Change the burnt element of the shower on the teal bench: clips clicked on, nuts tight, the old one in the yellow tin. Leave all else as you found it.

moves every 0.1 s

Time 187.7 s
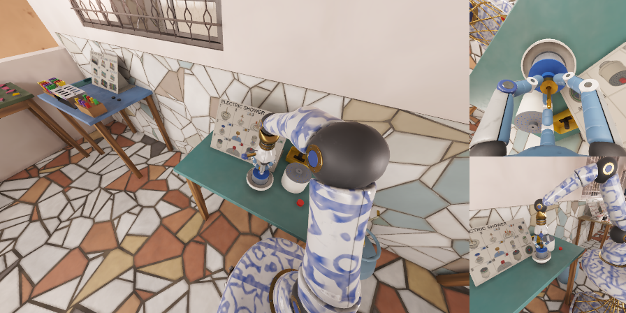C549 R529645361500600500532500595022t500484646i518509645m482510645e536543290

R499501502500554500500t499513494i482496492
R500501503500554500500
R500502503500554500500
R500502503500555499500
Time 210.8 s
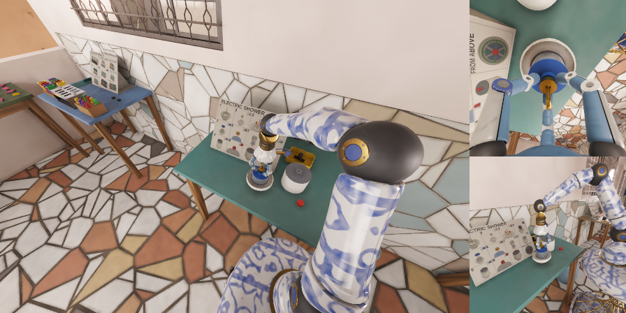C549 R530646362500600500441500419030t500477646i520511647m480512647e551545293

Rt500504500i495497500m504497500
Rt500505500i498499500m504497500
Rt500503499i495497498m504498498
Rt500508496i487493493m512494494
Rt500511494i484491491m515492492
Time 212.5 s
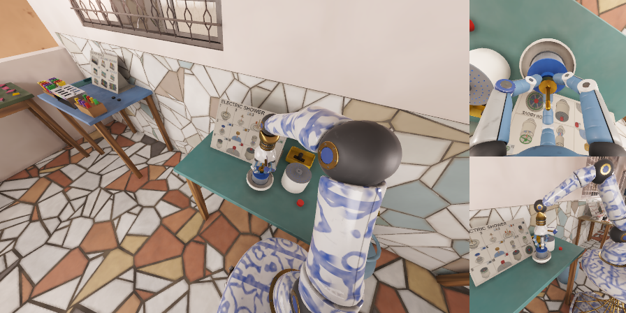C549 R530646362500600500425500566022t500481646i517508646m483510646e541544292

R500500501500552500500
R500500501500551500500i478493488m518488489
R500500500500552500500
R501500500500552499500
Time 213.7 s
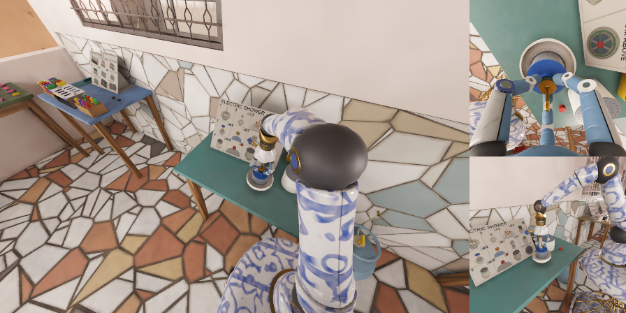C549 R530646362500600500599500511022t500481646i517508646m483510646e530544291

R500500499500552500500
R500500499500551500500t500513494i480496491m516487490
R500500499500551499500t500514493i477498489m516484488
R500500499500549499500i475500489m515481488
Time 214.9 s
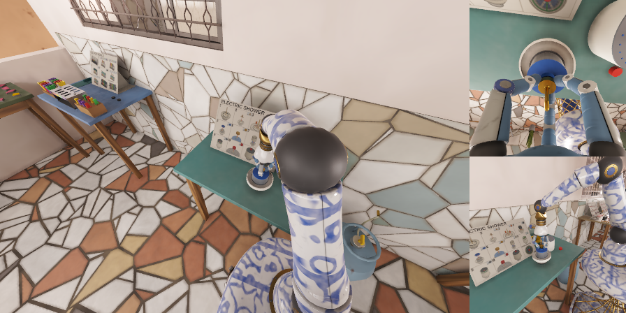C549 R530646362500600500560500420024t500479646i516510646m486514646e524545290

Rt500499499i504495499m498501500
Rt500498499i503498499m497501500
Rt500494500i506503499m494502500
Rt500488501i511509500m488503501
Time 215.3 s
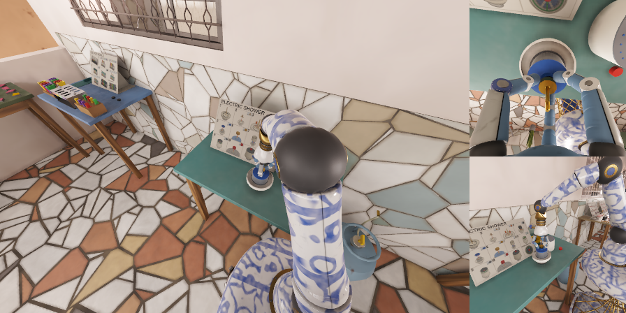C549 R530646362500600500560500420031t500476645i522507646m482516646e524545290

Rt500484501i513512501m484505501
Rt500482501i514512501m482506501
Rt500482500i515511500m483508500
Rt500482500i515510500m483508500
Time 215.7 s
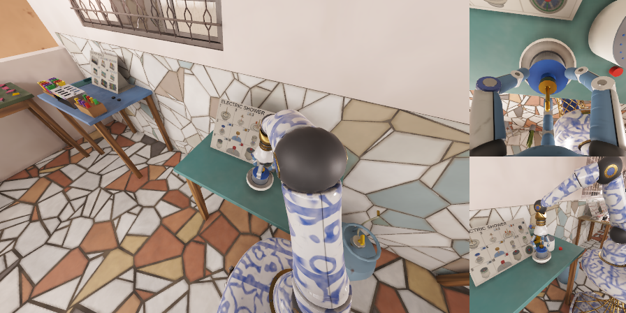C549 R530646362500600500560500420071t500455647i538521647m463522647e524545290

Rt500482500i516510500m483509500
Rt500482500i516510500m483509500
Rt500482500i516510500m484509500
Rt500484500i515509500m485509499
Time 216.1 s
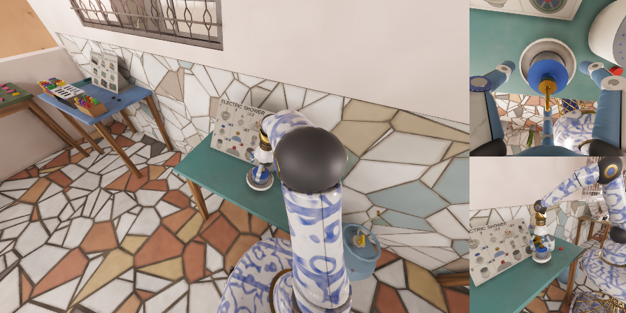C549 R530646362500600500560500420118t500432647i558533647m443533647e524545290

hold
hold
Rm498501500
hold
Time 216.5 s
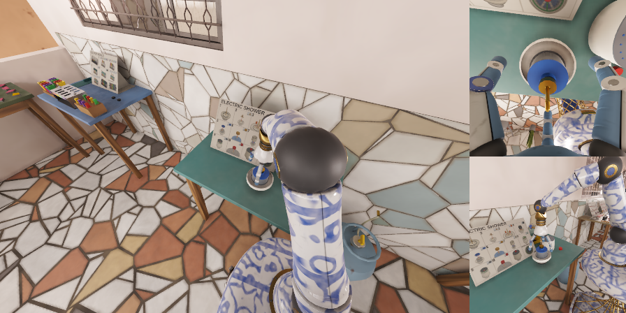C549 R530646362500600500560500420140t500422647i567539647m433539646e524545290

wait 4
R500499500
hold
R500498500
R500494500
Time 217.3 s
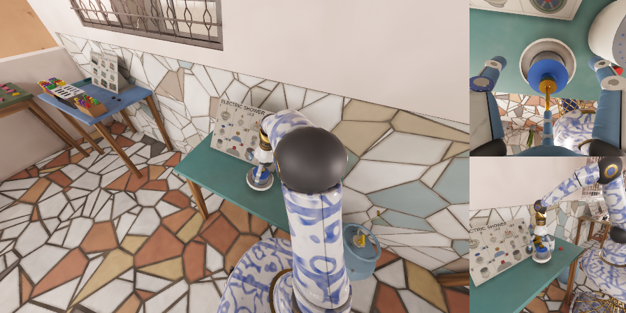C549 R530646362500600500560500420140t500422647i568539647m433539647e524545290

R500488500
R500484499
R500483499
R500482500
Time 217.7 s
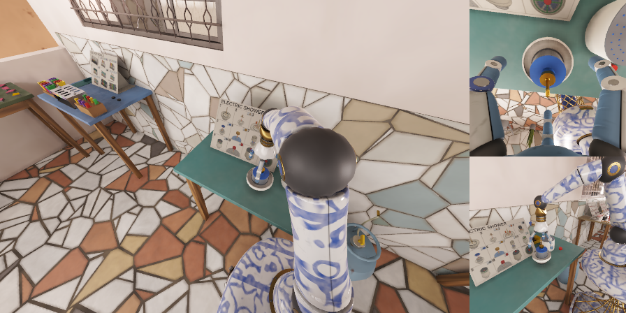C549 R530640362500600501560501420140t500422647i568539647m433539647e525544287

R501482500
R502483500499495500500
R504483501499489500500
R508486501500485500500
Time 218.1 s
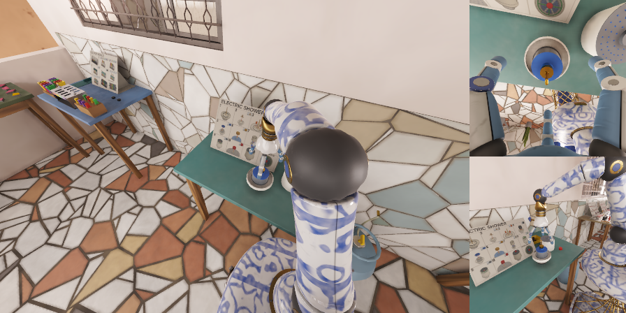C549 R530632362500600500566500425140t500422647i568539647m433539647e527542285

R512489500500484500500
R516492500500484500500
R517495501500483500500
R518498501500483500500
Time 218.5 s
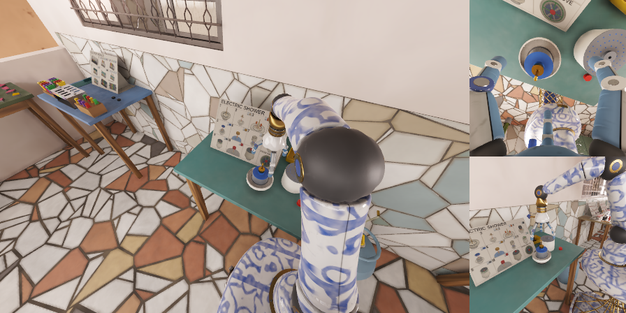C549 R537629362500600500582500443140t500422647i568539647m432539647e530541285

R518500500499484499500
R518501500499484499500
R517501501500484500500
R518502501500484500500
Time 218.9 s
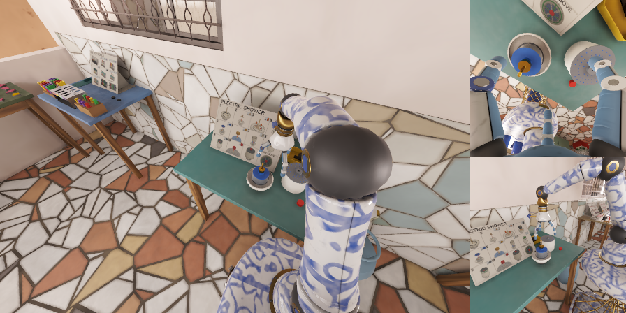C549 R544629362501600499594499465140t500422647i568539647m432539647e533541286

R518502500500483500500
R517502500500483500500
R518502500500484500500
R518502501500484500500
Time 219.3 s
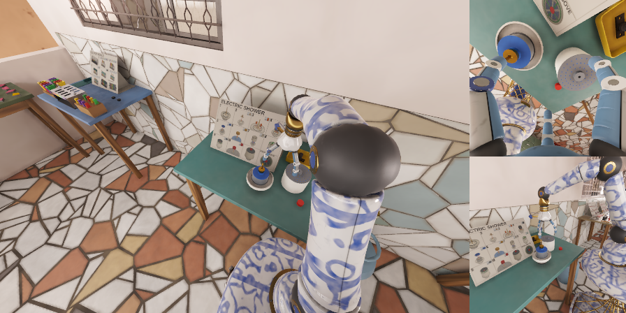C549 R552630362501600499599499489140t500422647i568539647m432539647e536541287

R517502501501484500500
R517502500501484499500
R517502500500484499500
R517503501500484500500
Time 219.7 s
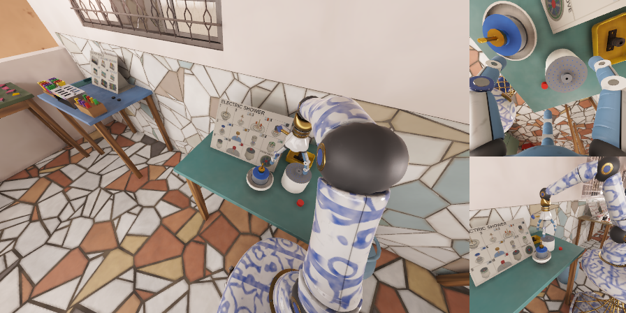C549 R559631362502600500599498514140t500422647i568539647m432539647e539542288

R518504501500483500500
R517505500500484500500
R516506500500484500500
R516508501500483500500
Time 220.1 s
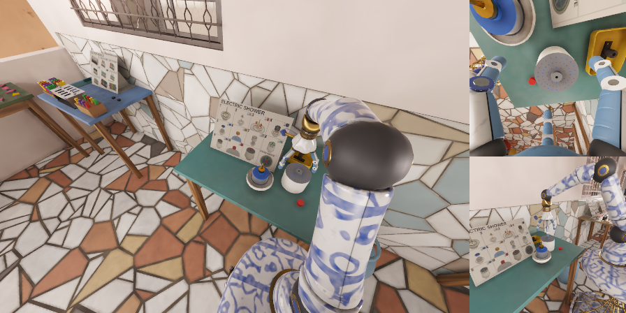C549 R567633362501600500592499538140t500422647i568539647m432539647e542543289

R515509501501484499500
R514511500501484499500
R512512500500483500500
R509514500500484500500
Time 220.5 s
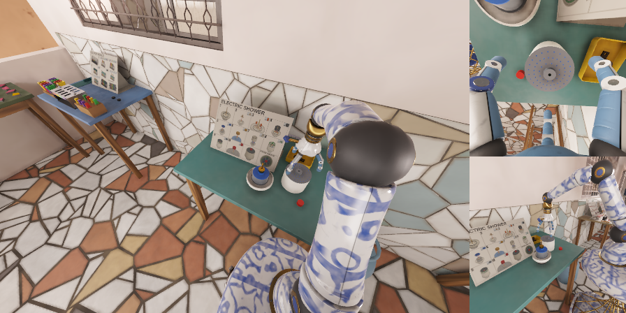C549 R573638363502600501580498560140t500422647i568539647m432539647e545544292

R507516500501484500500
R505516500501484500500
R503514500500486500500
R501509500500492500500
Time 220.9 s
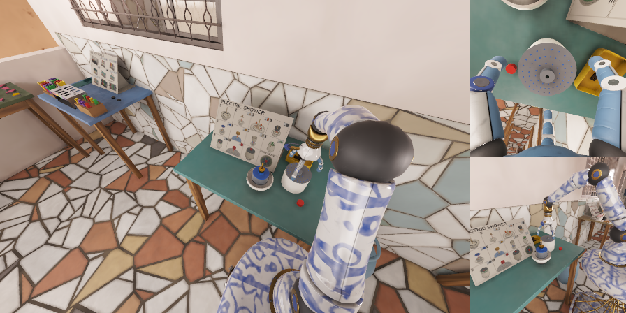C549 R575645363501600502564498577140t500422647i568539647m432539647e548545294

hold
hold
R500499500500500500500
R500501500
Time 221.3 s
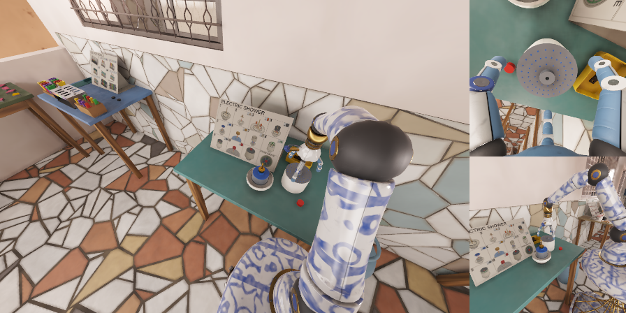C549 R575645363502600502562498578140t500422647i568539647m432539647e548545294

R500506499
R500513499
R501519500
R501523500
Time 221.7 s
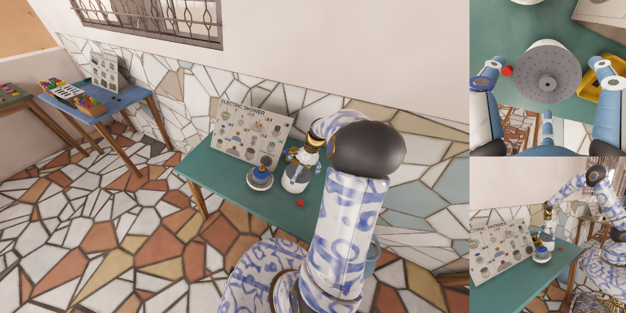C549 R575652363502600502562498578140t500422647i568539647m432539647e548547296

R500521500
R500516500
R500509499
hold
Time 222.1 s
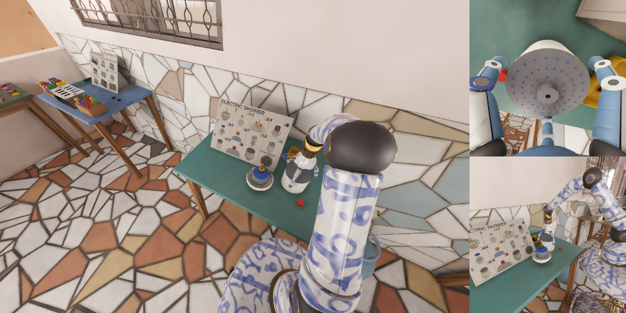C549 R575658362502600502562498578140t500422647i568539647m432539647e549549299

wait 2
Rt500504500i498499500m502499500
Rt500506500i496498500m504497500
hold
Rt500503500i496498500m504498500
R500500500t500502500i496498500m504498500
Rm504498500
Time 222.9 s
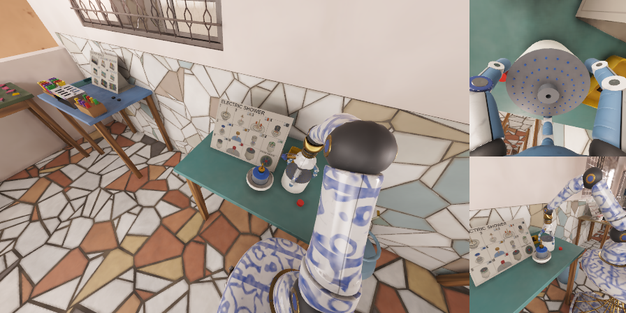C549 R575658362502600502562498578124t500429647i560535647m440535647e549549299

Rt500502500i497498500m503498500
Rt500503500i497498500m503498500
Rt500503500i497498500m504498500
Rt500503500i501501500m504498500
Rt500503500m499500500
Ri494497501m505497501
Rt500509501i484491501m514491501
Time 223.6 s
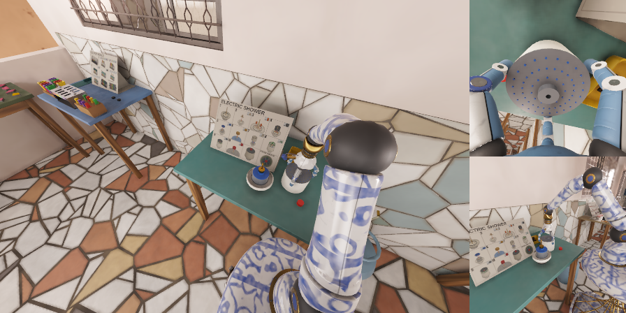C549 R575658362502600502562498578119t500433647i559534647m442534647e549549299

Rt500516501i476486500m524486500
R500499500t500518501i476486500m525486500
R500494500i477487500m524487500e496498499
R500488500500499500500
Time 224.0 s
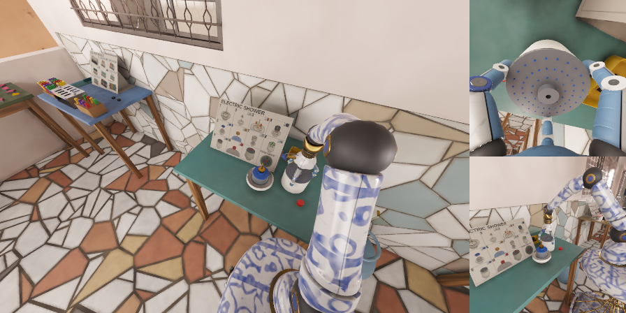C549 R575657362502600502562498578115t500433647i557532647m444532647e548549299

R500480500500497500500
R500473500500494500500
R500463500500492500500
R499455500500491500500
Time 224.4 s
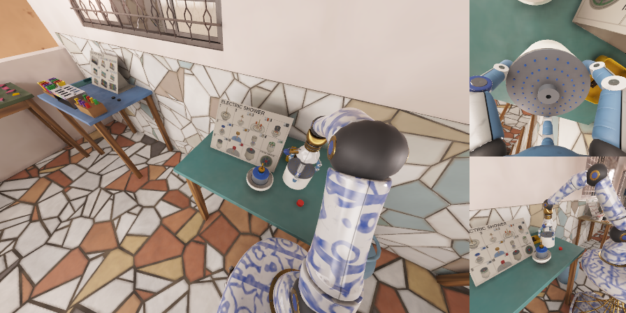C549 R575646362501600502556498583115t500433647i557533647m444532647e548545294

R496451500500490500500
R490451499500490500500
R480455499500489500500
R470459499500489500500
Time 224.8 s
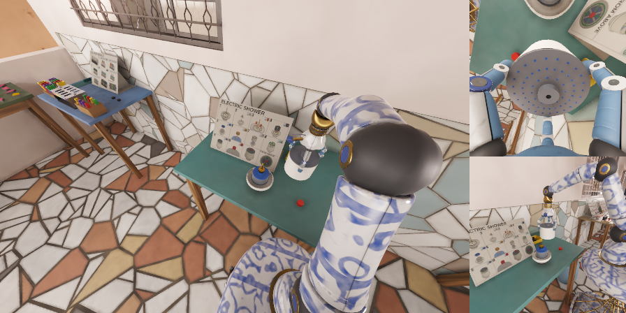C549 R570625362501600503542497591115t500434647i557533647m444532647e546541286

R463466500499489500500m523486500
R459472499499490500500
R455475499500490500500
R454477499500489500500
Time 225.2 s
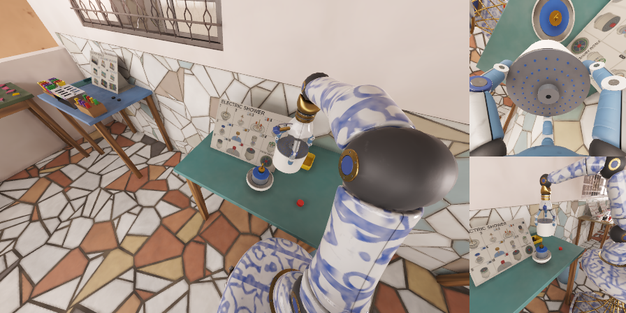C549 R553612362501600503528497596115t500433647i557533647m444532647e542538280

R454480499500489500500
R455486499499490501500
R463498498499491501500
R471510499500492501500
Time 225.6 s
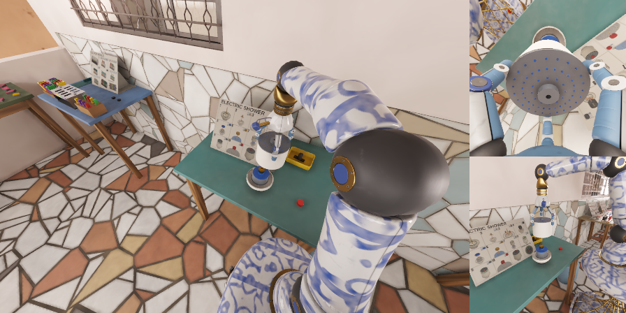C549 R534607362501600502513498599115t500433647i557533647m444532647e539538279

R483517500500494500500
R492517500500496500500
R499510500
R501503499
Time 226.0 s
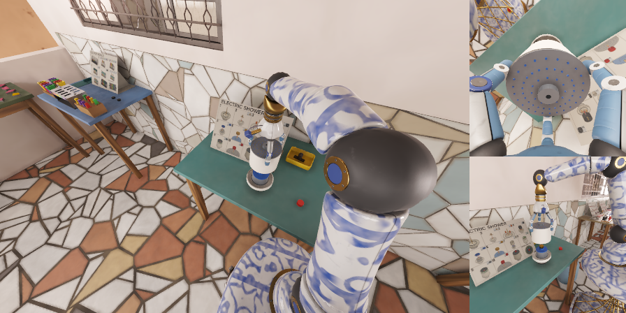C549 R530614362501600502506498600115t500433647i557533647m444532647e537538280

hold
R500499500m522485500
R500500500
R501506500
R501512500
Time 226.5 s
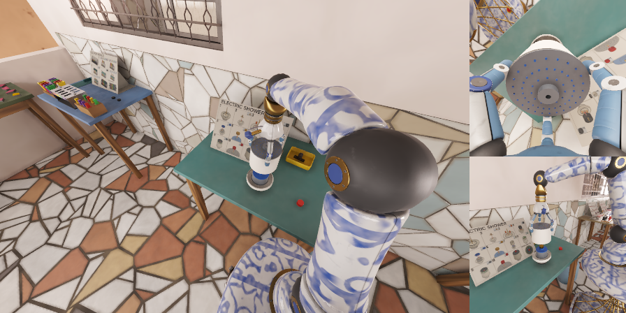C549 R530615362500600503506497600115t500433647i557533647m444531647e538538280

R501519500
R500523500
R500524500
R500524500
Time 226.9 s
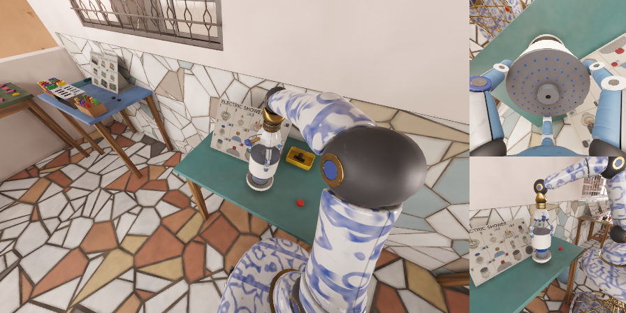C549 R530624362500600502506498600115t500433647i557533647m443531647e537539282

R500524499
R500521499
R500515500
R500510500
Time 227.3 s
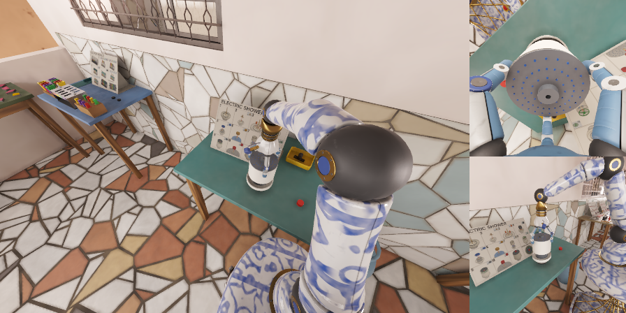C549 R530634362501600502506498600115t500433647i557533647m443531647e537541285

R500507500
R500506500
hold
hold
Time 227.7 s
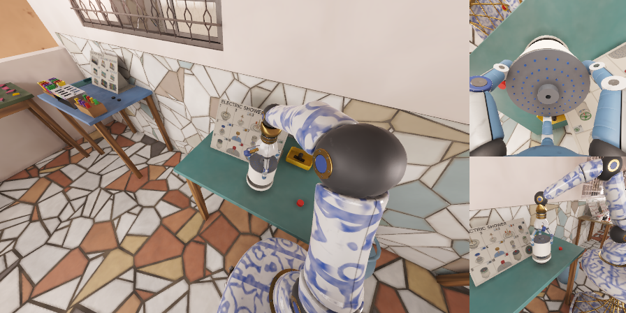C549 R530636362501600502506497600115t500433647i557533647m443531647e537541286

R500499499
hold
R500500500
R500501500
R500503500t499518501i478486501
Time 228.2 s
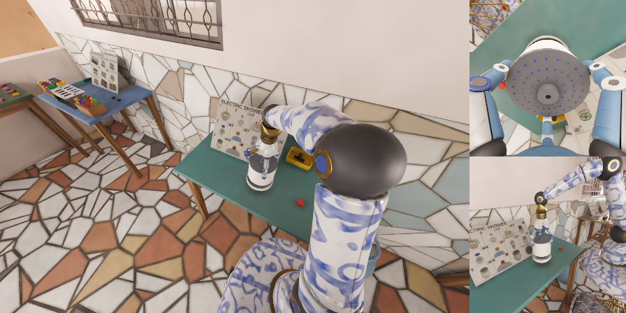C549 R530637362501600503506497600115t500433647i557533647m443531647e537541286

R500504500
R500504500
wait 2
R500501500
R500498501
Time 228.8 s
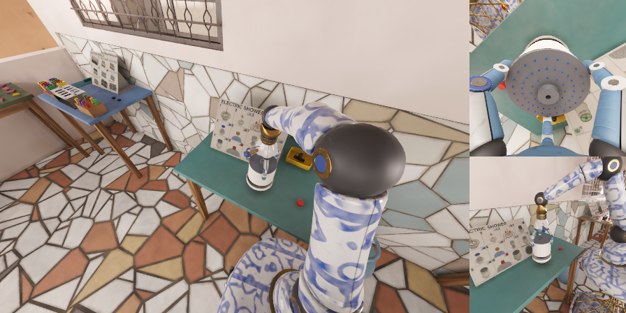C549 R530637362500600503506497600115t500433647i557532647m443531647e537541286

hold
hold
R500500500
R500502500
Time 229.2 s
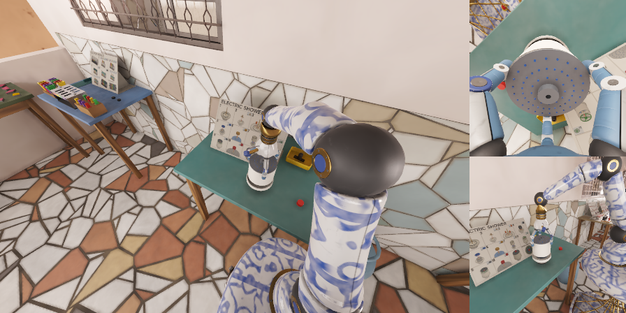C549 R530637362501600503506497600115t500433647i557532647m444531647e537541286

R500503500
R500502499
R500501499
Rt499518501i479486500
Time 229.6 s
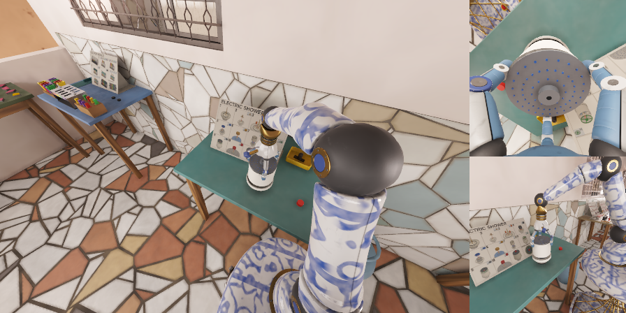C549 R530638362501600503506497600115t500433647i557532647m444531647e537541287

Rt499518501
Rt499518501
Rt499518501
R500501500t499518501
R500503500t499518501
Rt499518501
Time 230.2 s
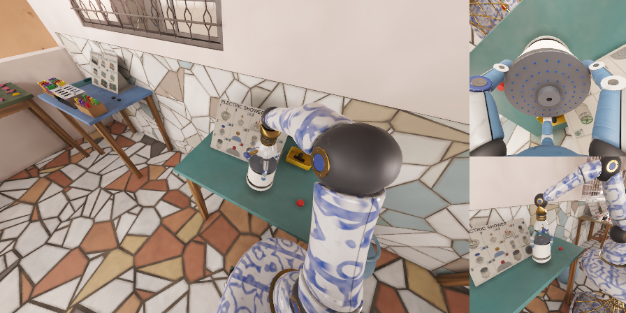C549 R530639362501600503506497600115t500433647i557532647m444531647e536542287

Rt499518501
Rt499518501
Rt499518501
Rt499518501
Rt499518501
R501499501t499518501
R501497501t498518501m523485500
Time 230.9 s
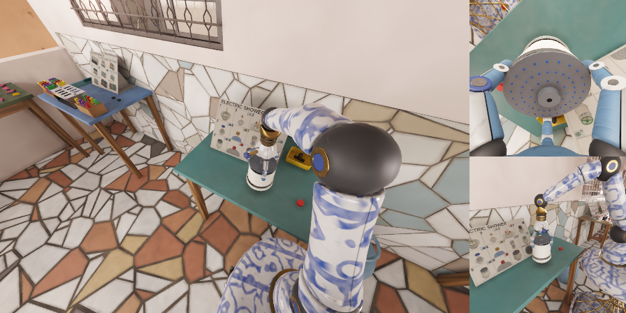C549 R530639362501600503506497600115t500433647i557532647m444531647e537542287

R500495500t498518501
R500495499t498518501i479487500
R500498498t498518501
R500501499t498518501
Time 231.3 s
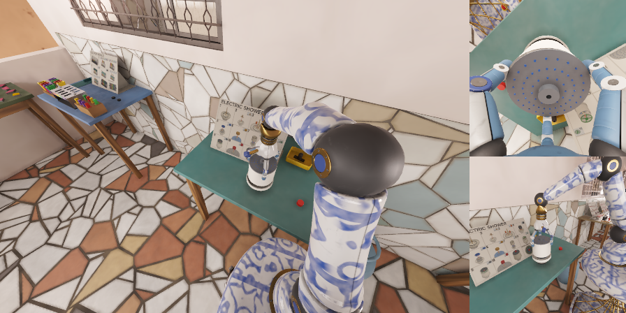C549 R530638362501600503506497600115t500433647i557532647m444531647e537541287

R500502499t498519501
R500503499t498519501
R500503500t498519501
Rt498519501
